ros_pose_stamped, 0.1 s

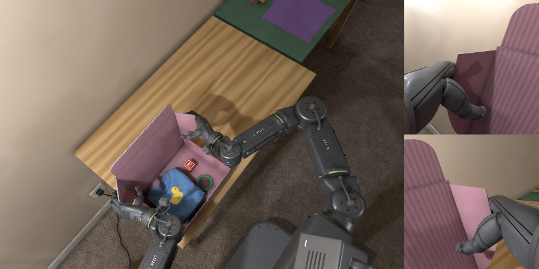R 620 -146 203, 79 43 -43, 57 -77 28, 58, tips 12 5 104, 17 77 105, 3 74 105, -11 74 102, -23 75 92. L 618 142 203, 80 -41 -44, -55 -79 -28, 54, tips 13 -6 104, 18 -75 105, 3 -72 105, -10 -73 102, -24 -76 92. Base. Camera 275 125 1116, 27 -29 -92, -78 -62 -4
right_pose: {position: {x: 0.6196, y: -0.1461, z: 0.2035}, orientation: {x: -0.777, y: -0.336, z: -0.530, w: 0.046}}
right_gripper: {position: 0.0581}
right_thumb: {thumb_x: 0.0122, thumb_y: 0.0049, thumb_z: 0.1044}
right_index: {index_x: 0.0173, index_y: 0.0775, index_z: 0.1052}
right_middle: {middle_x: 0.0031, middle_y: 0.0737, middle_z: 0.1054}
right_ring: {ring_x: -0.0106, ring_y: 0.0740, ring_z: 0.1024}
right_little: {little_x: -0.0231, little_y: 0.0754, little_z: 0.0915}
left_pose: {position: {x: 0.6180, y: 0.1416, z: 0.2032}, orientation: {x: 0.782, y: -0.325, z: 0.530, w: 0.040}}
left_gripper: {position: 0.0545}
left_thumb: {thumb_x: 0.0127, thumb_y: -0.0064, thumb_z: 0.1041}
left_index: {index_x: 0.0177, index_y: -0.0747, index_z: 0.1049}
left_middle: {middle_x: 0.0033, middle_y: -0.0723, middle_z: 0.1051}
left_ring: {ring_x: -0.0104, ring_y: -0.0728, ring_z: 0.1020}
left_little: {little_x: -0.0235, little_y: -0.0756, little_z: 0.0915}
base: {forward: 0.0000, left: 0.0000, turn_left: 0.000}

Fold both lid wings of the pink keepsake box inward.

right_pose: {position: {x: 0.6185, y: -0.1412, z: 0.2027}, orientation: {x: -0.774, y: -0.345, z: -0.529, w: 0.047}}
right_gripper: {position: 0.0646}
right_thumb: {thumb_x: 0.0122, thumb_y: 0.0019, thumb_z: 0.1044}
right_index: {index_x: 0.0173, index_y: 0.0804, index_z: 0.1052}
right_middle: {middle_x: 0.0031, middle_y: 0.0757, middle_z: 0.1054}
right_ring: {ring_x: -0.0106, ring_y: 0.0750, ring_z: 0.1024}
right_little: {little_x: -0.0231, little_y: 0.0784, little_z: 0.0905}
left_pose: {position: {x: 0.6150, y: 0.1343, z: 0.2025}, orientation: {x: 0.777, y: -0.339, z: 0.529, w: 0.049}}
left_gripper: {position: 0.0623}
left_thumb: {thumb_x: 0.0127, thumb_y: -0.0014, thumb_z: 0.1041}
left_index: {index_x: 0.0177, index_y: -0.0797, index_z: 0.1049}
left_middle: {middle_x: 0.0033, middle_y: -0.0748, middle_z: 0.1051}
left_ring: {ring_x: -0.0104, ring_y: -0.0751, ring_z: 0.1020}
left_little: {little_x: -0.0235, little_y: -0.0775, little_z: 0.0910}
base: {forward: 0.0001, left: -0.0002, turn_left: 0.000}
